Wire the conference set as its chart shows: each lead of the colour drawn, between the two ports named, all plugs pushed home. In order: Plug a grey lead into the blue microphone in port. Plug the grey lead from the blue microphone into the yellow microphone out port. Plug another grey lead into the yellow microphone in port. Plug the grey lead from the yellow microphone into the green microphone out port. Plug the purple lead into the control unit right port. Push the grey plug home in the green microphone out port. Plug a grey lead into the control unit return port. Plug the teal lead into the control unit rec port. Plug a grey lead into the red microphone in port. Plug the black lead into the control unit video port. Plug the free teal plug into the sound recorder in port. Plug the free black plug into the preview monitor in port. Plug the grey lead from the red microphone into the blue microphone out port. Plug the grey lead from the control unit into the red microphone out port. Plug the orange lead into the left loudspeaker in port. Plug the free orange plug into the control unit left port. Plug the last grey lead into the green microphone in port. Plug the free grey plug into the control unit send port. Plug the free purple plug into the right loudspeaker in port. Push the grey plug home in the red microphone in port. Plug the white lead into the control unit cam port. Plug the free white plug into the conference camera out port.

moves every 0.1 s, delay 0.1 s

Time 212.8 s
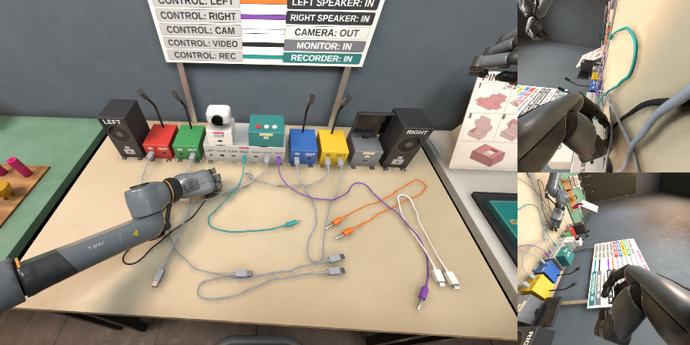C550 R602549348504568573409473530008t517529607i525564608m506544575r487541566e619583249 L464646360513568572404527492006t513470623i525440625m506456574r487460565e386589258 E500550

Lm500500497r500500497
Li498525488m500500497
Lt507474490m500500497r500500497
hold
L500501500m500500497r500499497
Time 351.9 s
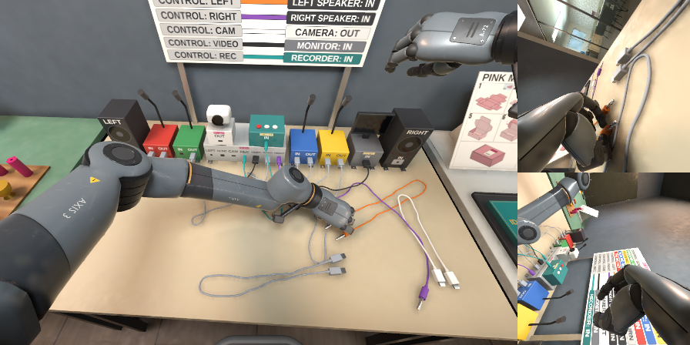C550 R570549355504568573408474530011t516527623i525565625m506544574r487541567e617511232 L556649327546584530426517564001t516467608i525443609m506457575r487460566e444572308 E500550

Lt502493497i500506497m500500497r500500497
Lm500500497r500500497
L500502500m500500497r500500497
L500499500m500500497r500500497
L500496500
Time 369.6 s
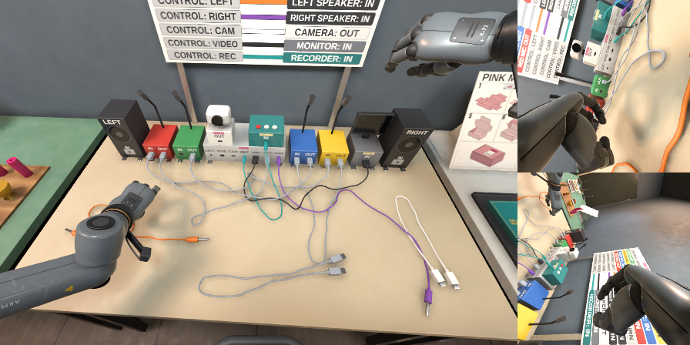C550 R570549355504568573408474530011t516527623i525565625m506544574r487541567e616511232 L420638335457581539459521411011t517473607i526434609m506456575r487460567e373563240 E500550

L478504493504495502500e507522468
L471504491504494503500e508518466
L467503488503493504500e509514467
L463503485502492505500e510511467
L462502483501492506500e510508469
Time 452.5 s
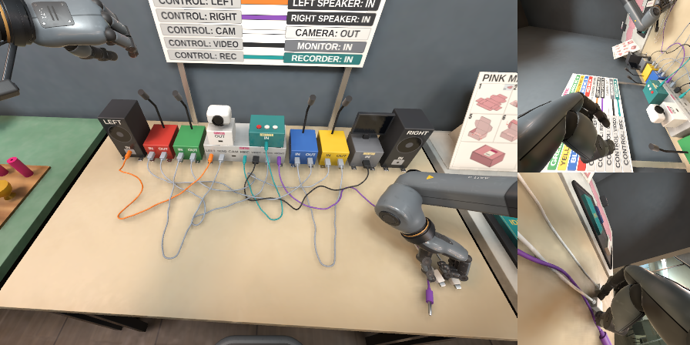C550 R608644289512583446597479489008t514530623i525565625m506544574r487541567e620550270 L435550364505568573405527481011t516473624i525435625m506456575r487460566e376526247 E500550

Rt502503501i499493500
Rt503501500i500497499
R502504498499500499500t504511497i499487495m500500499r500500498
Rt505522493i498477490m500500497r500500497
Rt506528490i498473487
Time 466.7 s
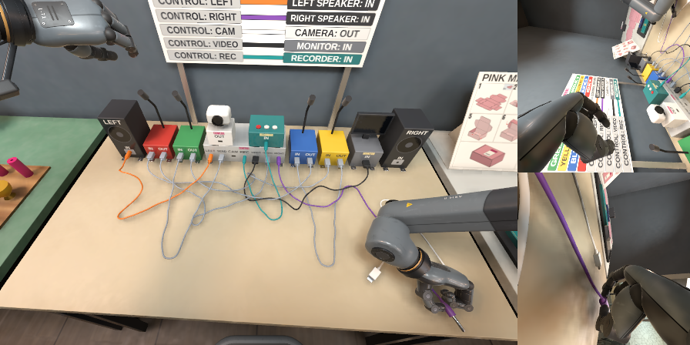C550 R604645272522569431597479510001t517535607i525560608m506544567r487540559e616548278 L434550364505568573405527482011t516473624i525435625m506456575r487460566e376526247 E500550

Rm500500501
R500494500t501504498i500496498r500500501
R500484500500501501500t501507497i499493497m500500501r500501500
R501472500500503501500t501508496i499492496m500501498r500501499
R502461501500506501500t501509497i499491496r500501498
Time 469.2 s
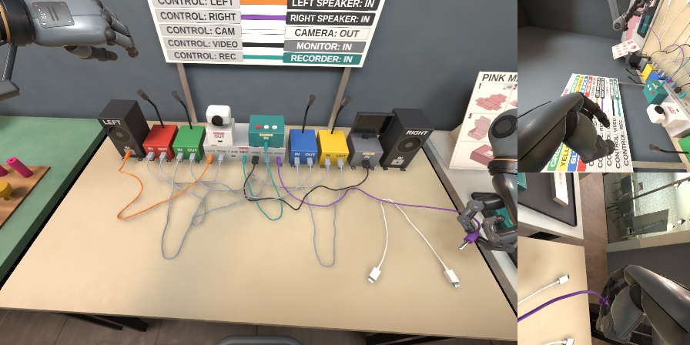C550 R608611300441579483536507407000t517536607i525560609m506545563r486543556e624532254 L434550364505568573405527481011t516473624i525435625m506456575r487460566e376526247 E500550

R501498513502518500500t502507497i499492495
R501499514502518500500
R501500514501519500500e499498501
R501500514501519500500
R501500515501519500500t502509496i499490494
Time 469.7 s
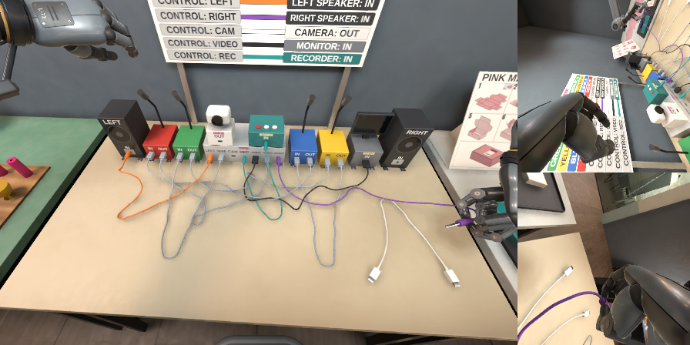C550 R609610309439579507501509400000t517536607i525560609m506545563r486543556e624532254 L434550364505568573405527481011t516473624i525435625m506456575r487460566e376526247 E500550

R501501514500519500500t503511495i499488493
R501502514499518500500t502507497i499492495
R501502515499518500500t503509496i499490494
R501503516500519501500t502507497i499492495
R500504516500519501500
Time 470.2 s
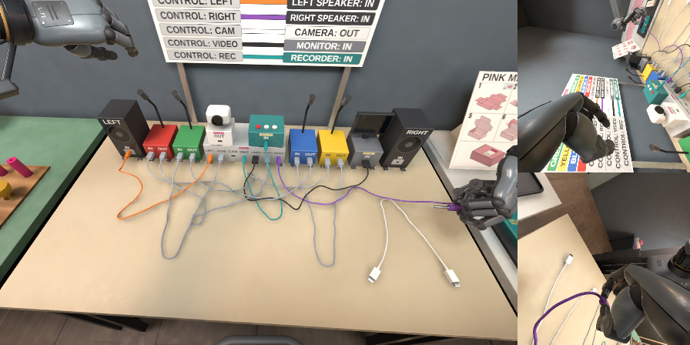C550 R610611318445579526467508406000t517536607i525560609m506545563r486543556e624533254 L434550364505568573405527482011t516473624i525435625m506456575r487460566e376526247 E500550

R500504515499518501500t502509496i499490494
R501505515499518502500
R501506516499519503500t502507497i499492495
R501506516499519503500t503509496i499490494
R501507516499519503500t503511495i499488493
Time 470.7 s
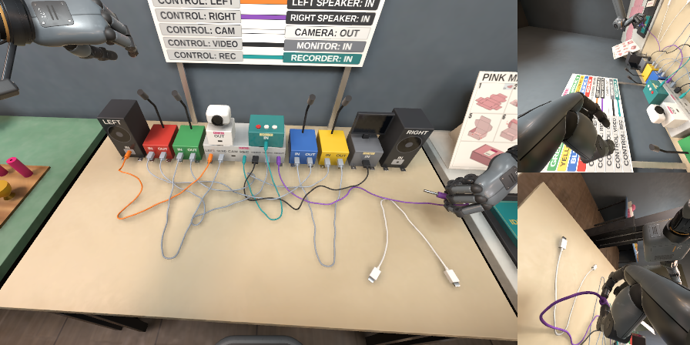C550 R611614327454578542436504424000t517536607i525560609m506545563r486543556e624535255 L434550364505568573405527481011t516473624i525435625m506456575r487460566e376526247 E500550

R500508515499518503500t504513494i499486492
R500508516500518503500t504515492i499485490
R500509517500518503500t504517491i499483488
R501509516500518504500t504518490
R501510516500518504500t505519490i499481487
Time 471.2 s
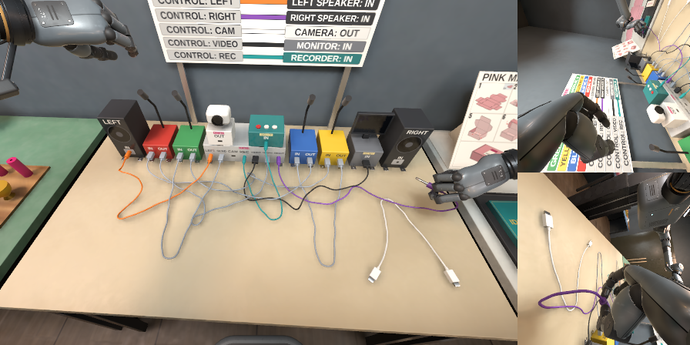C550 R612618337467577555413498450000t516536607i525560609m506545563r486543556e625537255 L434550364505568573405527481011t516473624i525435625m506456575r487460566e376526247 E500550

R500510516500518504500
R500509516501518505500
R501509517502519505500e500500499
R500509517502518505500
R500509517502518505500
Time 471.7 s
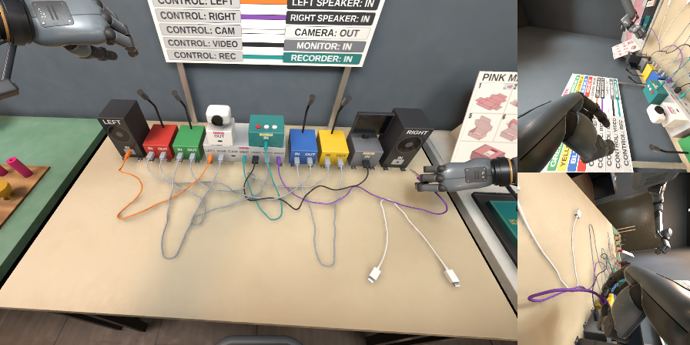C550 R614624346481574565402490483000t516537607i525560609m506545563r486543556e625539255 L434550364505568573405527481011t516473624i525435625m506456575r487460566e376526247 E500550

R500510517502518505500
R500512518503518504500
R500515521504518504500
R500520521503515503500
R500524519502510502500
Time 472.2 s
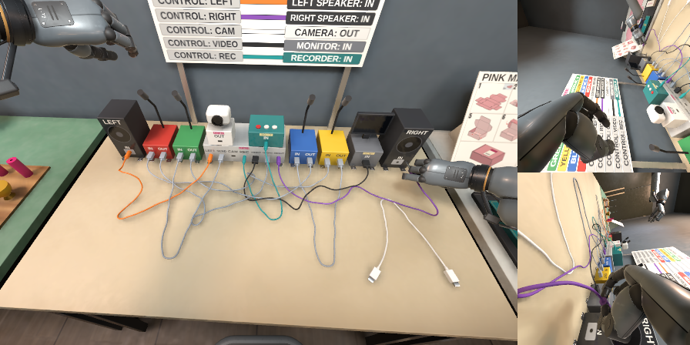C550 R615631357497570571403481515000t515537607i525560609m506545563r486543556e625542256 L434550364505568573405527481011t516473624i525435625m506456575r487460566e376526247 E500550

R500523517501505501500
R500519513501502500500
R500513509
R500508505t506516492i499482488
R500504502t505512495i499486491m500500499r500500499
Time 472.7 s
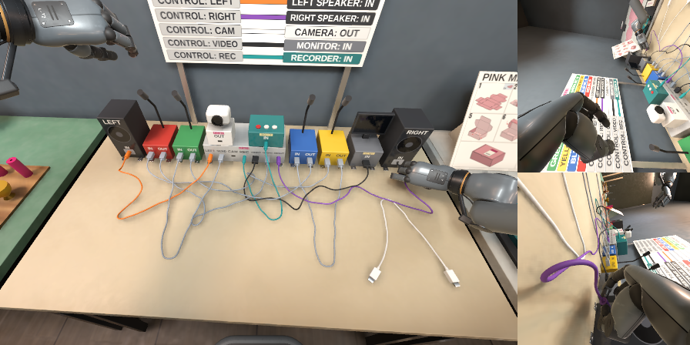C550 R615641364501569572405479521000t515537607i525560609m506545563r486543556e623552263 L434550364505568573405527481011t516473624i525435625m506456575r487460566e376526246 E500550

R500501501t505508497i499490493
Rt504507497i499490494
Rt504508497
R500500500
hold
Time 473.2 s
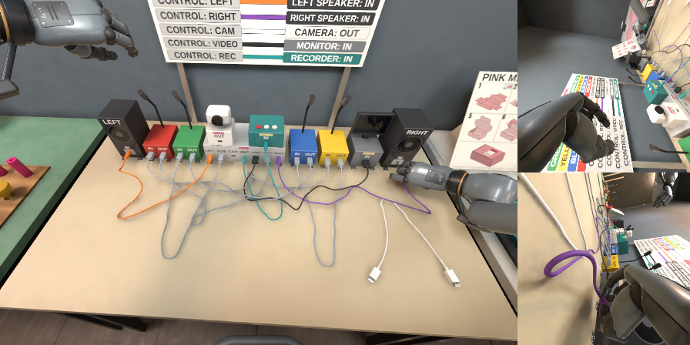C550 R615642365501569572405479521000t517536607i525559609m506545563r486543556e622553264 L434550364505568573405527481011t516473624i525435625m506456575r487460566e376526247 E500550

hold
hold
hold
hold
hold
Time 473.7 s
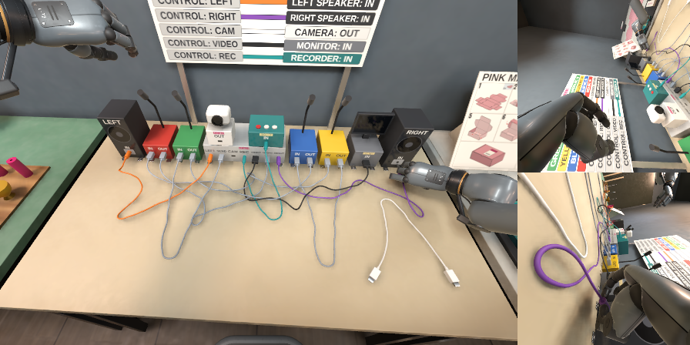C550 R615642365501569572404479521000t518535608i525559609m506545563r486543556e622553264 L434550364505568573405527481011t516473624i525435625m506456575r487460566e376526247 E500550

R503499502495499500500
R506499505490497500500
R505499507t502510496m500500501r500500501
R502500507t502509496
R500500506499500501500
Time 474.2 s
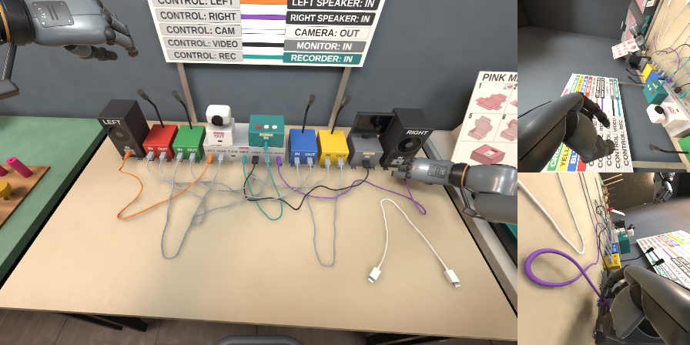C550 R617642367499575566404481521000t517536607i525559609m506545563r486543556e621553268 L434550364505568573405527481011t516473624i525435625m506456575r487460566e376526246 E500550

R500499506
R500500505
hold
R500500501
hold
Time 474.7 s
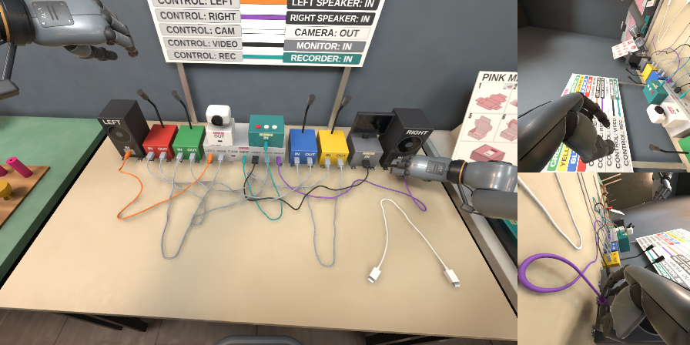C550 R617642369499576565404480521000t518536607i525559609m506545563r486543556e620554270 L434550364505568573405527481011t516473624i525435625m506456575r487460566e376526247 E500550

hold
R500499503502500500500e498498503
R500499506503500499500e498500504
R500499508503500499500
R500500509503500500500t502511496i499489493
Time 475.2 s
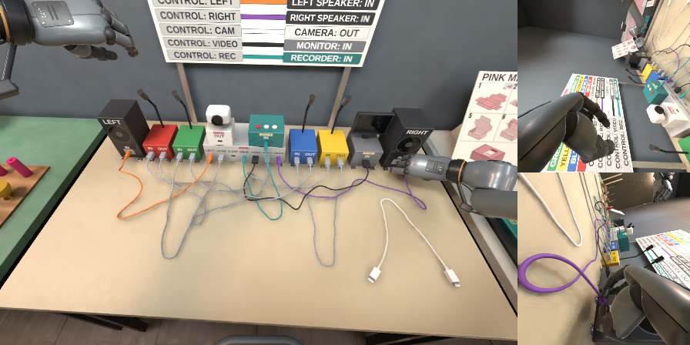C550 R617641371499574567404481520000t518535607i525559609m506545563r486543556e619554271 L434550364505568573405527481011t516473624i525435625m506456575r487460566e376526247 E500550

R501501510504500500500t502513495i499487492
R500502509504500500500t502515493i499485490
R500501511504501500500t503516492i499484490
R500502514503501500500t503518491i499482488 L500501502
R500502516502500500500t504519490i499481487
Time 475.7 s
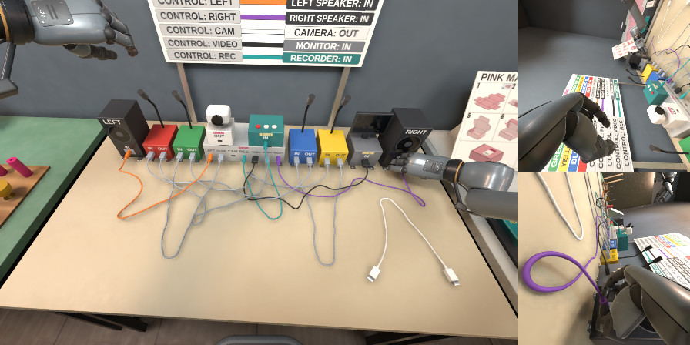C550 R618641374499570572404479519000t518535607i525560608m506545563r486543556e618557273 L435549364505568573405527482011t516473624i525435625m506456575r487460566e376526248 E500550

R500502516t503519490i499482489 L499502503
R500502514
R499501510
hold
R499500507
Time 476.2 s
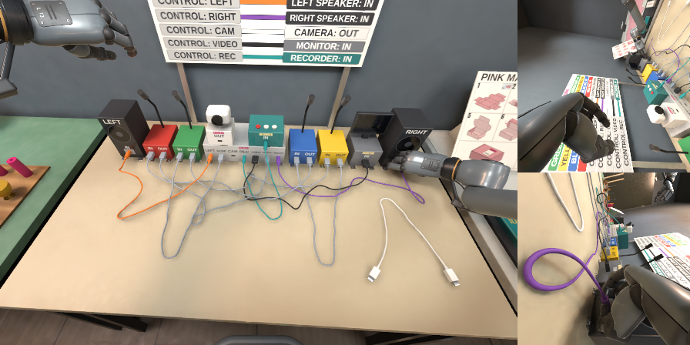C550 R618642377499568573404479519000t517536606i525559608m506545563r486543556e617560276 L434549364505568573405527482011t516473624i525435625m506456575r487460566e376526247 E500550

R499498505
R499496502
R498496501
R499497501 L501500501
hold
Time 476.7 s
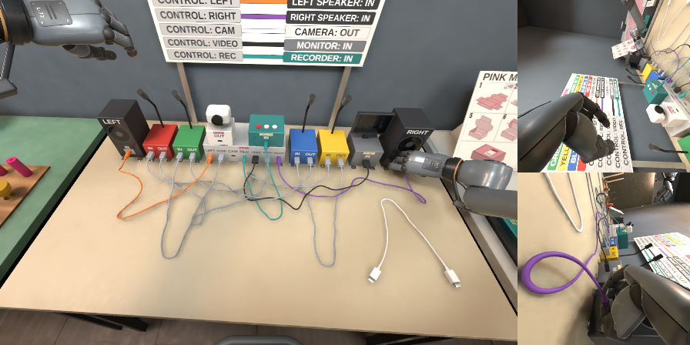C550 R618641376500569573404479519000t516536607i525559609m506545563r486543556e617558273 L434550364505568573405527481011t516473624i525435625m506456575r487460566e376526246 E500550

R498497501
hold
R499497501 L500500500
hold
Rt503515493i499486492 L499502500499500500500t500501500i500499500
R498497501t501505498i500495498 L496514500494500500500
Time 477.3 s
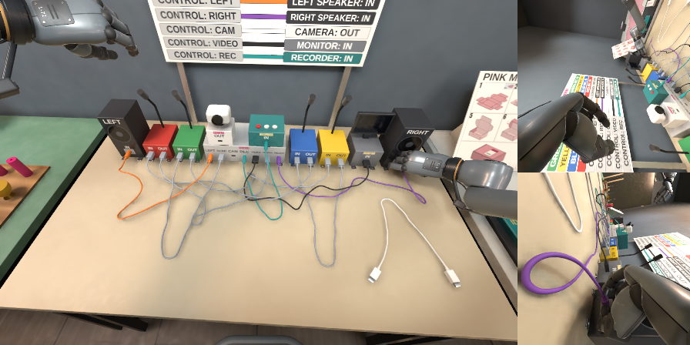C550 R618641376499569573404479519000t516536607i525559609m506545563r486543556e617558273 L435550364505569573405527481011t516473624i525435625m506456575r487460566e376526247 E500550

R498496501t500499500i500501500 L493529502488500500500
R498490497t500499500 L491541504484501501500
R499483491t500498500i500502500 L490548505483501501500e499518522
R499476482t500498500i500503500 L490550504484500501500
R499470476t500495500i500504500m500499505r500498504 L490553503486499501500
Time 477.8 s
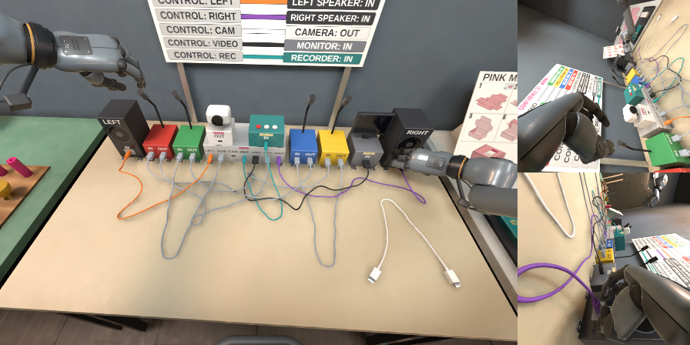C550 R617636373499569573404479519002t516534607i525561609m506545563r486543556e619555270 L431570365504585553405520476013t516474624i525434625m506456575r487460566e376532254 E500550

R496463475t501495500m500498507r500497506 L490552502491500501500
R493457478500500500500m500498507r500498507 L489553502495500501500
R488454485m500500506r500499506 L488552503501499500500
R485452491500500500500m500501504 L486553504505499500500
R485451493500501501500m500501503 L484553506510500500500
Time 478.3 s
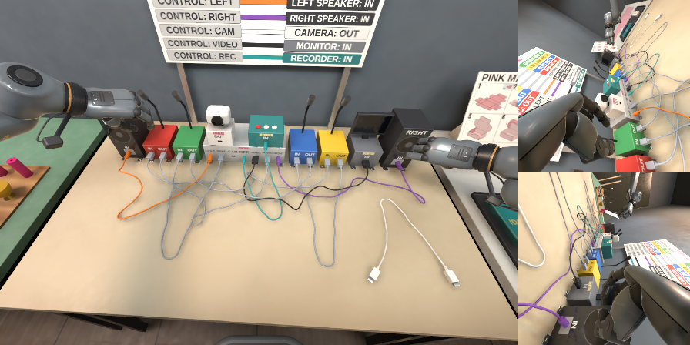C550 R613614362500568573404479520008t517529607i526564609m506543572r487540565e625538254 L425599366504589544405517474013t516474624i525434625m506456575r487460566e375542260 E500550

R486452493r500500501 L483550509514500500500
R485452494m500500501r500500501 L478544514516499500500
R485452494500501500500 L475538520516499500500
R485453494 L477533520514499500500
R484452494500501501500 L482529517511499500500
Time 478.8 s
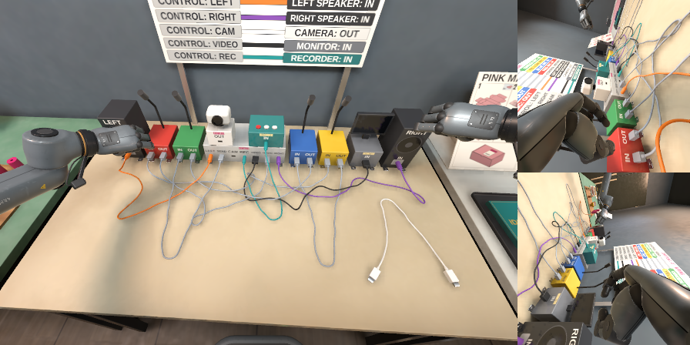C550 R605588359502568573405478522009t517529607i526564609m506544575r487540567e625528240 L414623375505575566405525480013t516474624i525434625m506456575r487460566e376564258 E500550

R484453494 L489522511507500500500
R483454494500501501500e498496485 L496516506504500500500e506514504
R480455494499502501500 L499510503
R476456494
R471460495500502501500 L500500500
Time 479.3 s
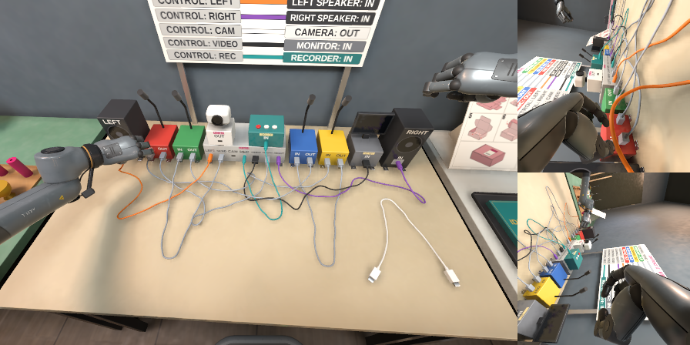C550 R594562356503568573406477525009t517529607i526564609m506544575r487540567e623524231 L410632379506568573405527482013t516474624i525434625m506456575r487460566e380576260 E500550

R467467497500502502500 L500500500
R463479499500502502500
R462492500500502502500
R467498501501502502500
R473500501501502501500
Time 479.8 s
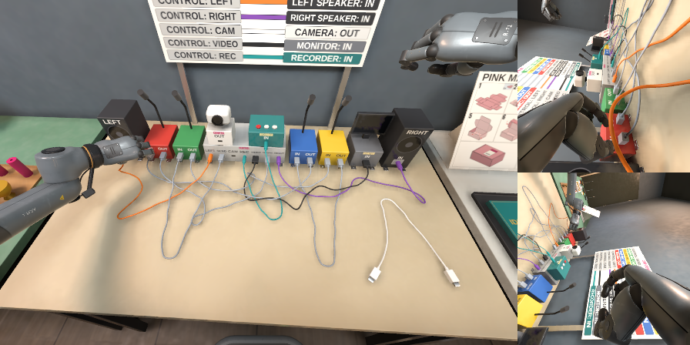C550 R575549355504568573408474529009t517529607i526564609m506544575r487540567e622522231 L410632379505568573405527482013t516474624i525434625m506456575r487460566e381577260 E500550

R485500500
R495499500
hold
L500500500
L500501501
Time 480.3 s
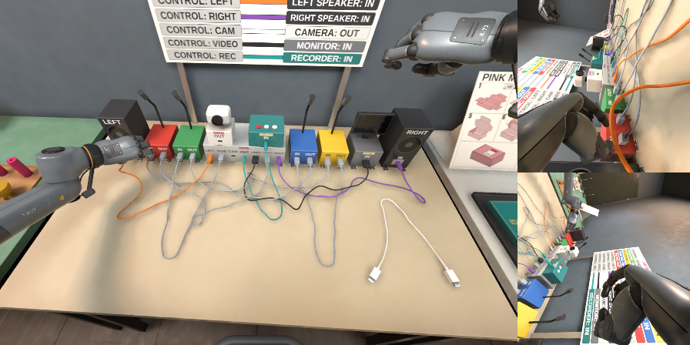C550 R570549355504568573408473530009t517529607i526564609m506544575r487540567e623522234 L410632379505568573405527482013t516474624i525434625m506456575r487460566e381577260 E500550

L501505505
L501509509
L501512510
L501512509
L500511505
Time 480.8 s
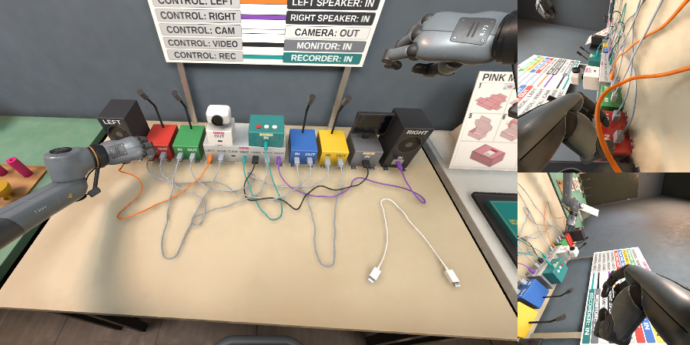C550 R570549355504568573408473530009t517529607i526564609m506544575r487540567e623522234 L410637383506568573405527482013t516474624i525434625m506456575r487460566e383579264 E500550

L500509502
L500508500
L500505500
L500503500
L500501500
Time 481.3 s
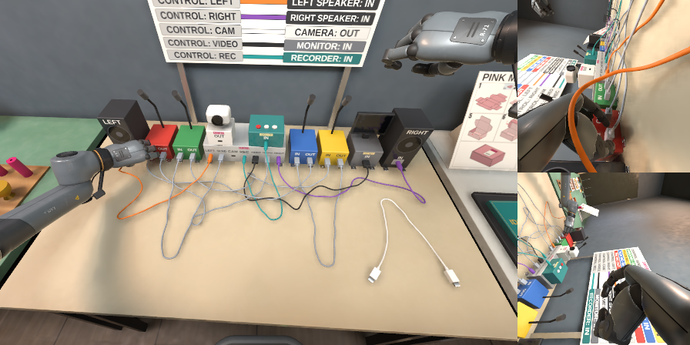C550 R570549355504568573408473530009t517529607i526564609m506544575r487540567e623522234 L410641384506568573405527482013t516474624i525434625m506456575r487460566e386582266 E500550

hold
Lt501497500i500501500
Lt501494500i500504500
Lt500495500
Lt500495500i500504500
Lt500501500i500504500
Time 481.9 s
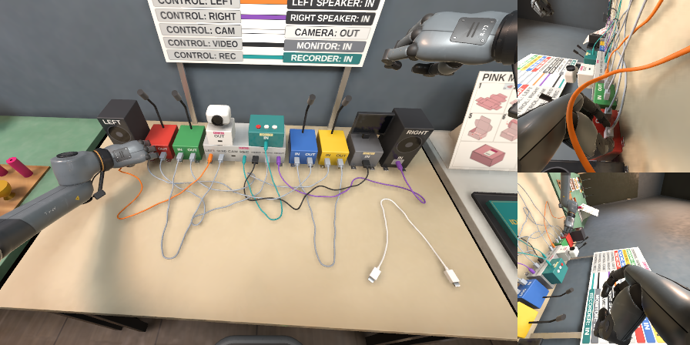C550 R570549355504568573408473530009t517529607i526564609m506544575r487540567e623522234 L410641384506568573405527482007t517470624i525438625m506456575r487460566e386582266 E500550

Li500504500
Li500504500
Lt501488497i499509497m500500499r500500499
Lt502478493i499517492m500500497r500500497
Lt501484496i499511495
Li499512495m500500497r500500497
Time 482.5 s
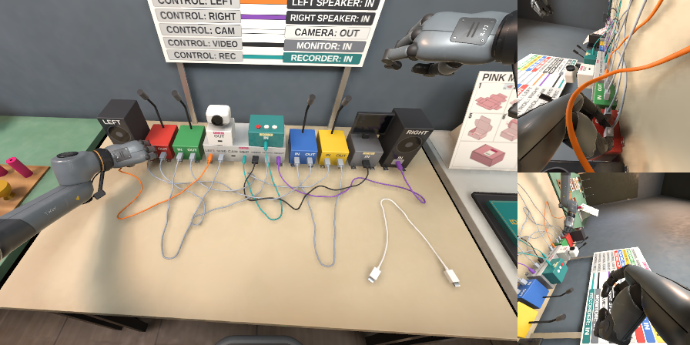C550 R570549355504568573408473530009t517529607i526564609m506544575r487540567e623522234 L410641384505568573405527482002t516468623i525442624m506456573r487460564e386582266 E500550

Lm500500497r500500497
Lm500500497r500500497
Lt503486496m500500497r500500497
hold
Lm500500497r500499497
L500500502
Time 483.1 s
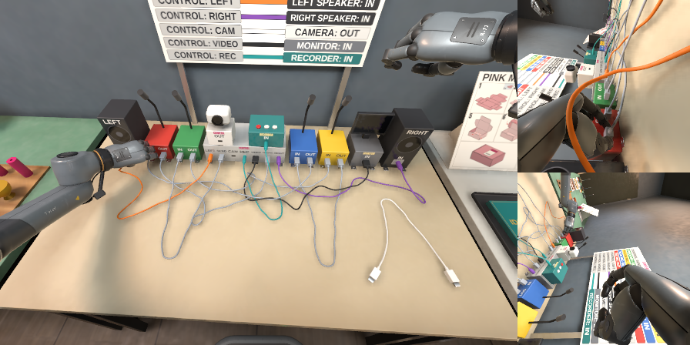C550 R570549355504568573408473530009t517529607i526564609m506544575r487540567e623522234 L410641384505568573405527482002t516467623i525441624m506456568r487460559e386582266 E500550

L501500505
L501501507t503485495i499514494m500500497r500499499
L501501508t503481494i499517493
L500501508t503478492i499519492m500499498r500499499
Lt503475490i498521490r500499499
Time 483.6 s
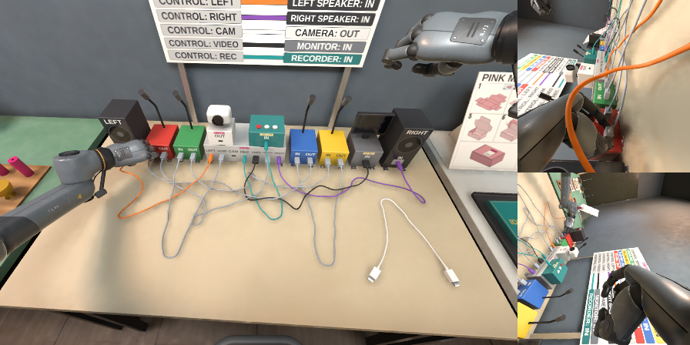C550 R570549356504568574408473530009t517529607i526564609m506544575r487540567e623522235 L411641385506568573405527482002t517468623i524442624m506456564r487458557e387583268 E500550

L500502507t504472489i498524489
L500501507t504470487i498526486
L500500504
L500499501t505470487
hold
L500499502
hold
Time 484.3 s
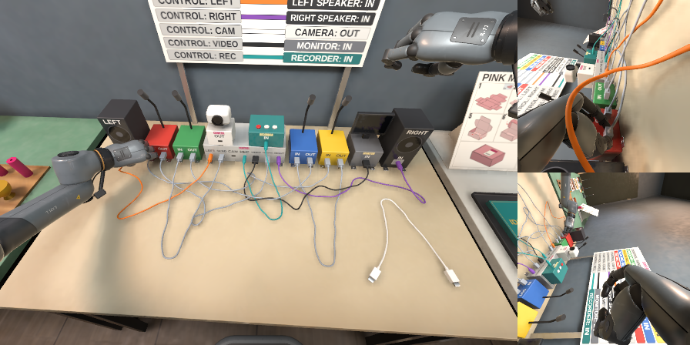C550 R570549356504568573408473530009t517529607i526564609m506544575r487540567e623522234 L411641384506569573405527482002t516467623i524443624m506455563r486457556e386582267 E500550

hold
hold
R512501498 L500499502t503484495i499514495
R527501496 L500497501t500501500i500501500
R539500493 L500491496i500499500
